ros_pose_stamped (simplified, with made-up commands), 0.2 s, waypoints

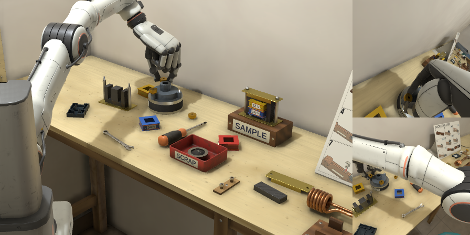R 713 -376 88, 2 0 -100, -41 -91 0, 9, tips 21 45 176, 23 86 178, 10 64 89, -14 61 79, -31 59 72. Base. Camera -1066 -263 799, 90 -8 -43, -8 -100 1
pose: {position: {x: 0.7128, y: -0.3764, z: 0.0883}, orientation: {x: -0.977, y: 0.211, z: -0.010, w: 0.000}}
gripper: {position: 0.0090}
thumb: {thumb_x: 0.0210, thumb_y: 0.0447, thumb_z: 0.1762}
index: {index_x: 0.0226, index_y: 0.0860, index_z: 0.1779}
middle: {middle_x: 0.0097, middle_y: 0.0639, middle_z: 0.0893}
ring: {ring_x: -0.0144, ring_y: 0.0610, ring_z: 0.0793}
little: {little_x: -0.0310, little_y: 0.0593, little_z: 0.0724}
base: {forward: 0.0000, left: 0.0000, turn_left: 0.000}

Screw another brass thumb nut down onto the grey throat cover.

pose: {position: {x: 0.7125, y: -0.3753, z: 0.0858}, orientation: {x: -0.971, y: 0.239, z: -0.004, w: 0.002}}
gripper: {position: 0.0000}
thumb: {thumb_x: 0.0228, thumb_y: 0.0545, thumb_z: 0.1737}
index: {index_x: 0.0239, index_y: 0.0762, index_z: 0.1749}
middle: {middle_x: 0.0096, middle_y: 0.0639, middle_z: 0.0893}
ring: {ring_x: -0.0146, ring_y: 0.0614, ring_z: 0.0787}
little: {little_x: -0.0302, little_y: 0.0588, little_z: 0.0728}
base: {forward: 0.0000, left: -0.0001, turn_left: 0.000}
